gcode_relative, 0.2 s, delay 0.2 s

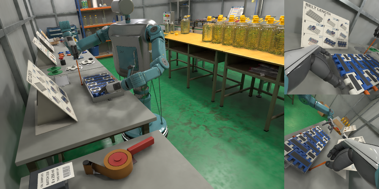R 493 -164 1063, 0 0 -100, 51 86 0, 13, tips 15 34 123, 23 62 125, 6 61 125. L 582 220 926, -43 -73 -53, -86 50 0, 72, tips 15 12 123, 15 -106 124, 6 -44 74. Base. Camera 1283 975 1365, -72 -54 -43, -57 82 -8

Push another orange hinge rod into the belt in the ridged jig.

T1 G91 G1 X0.2 Y-1.0 Z-3.0 A0.0 B0.0 C0.0 S18.2
T2 G91 G1 X0.0 Y0.0 Z0.0 A0.0 B0.0 C0.0 S71.6
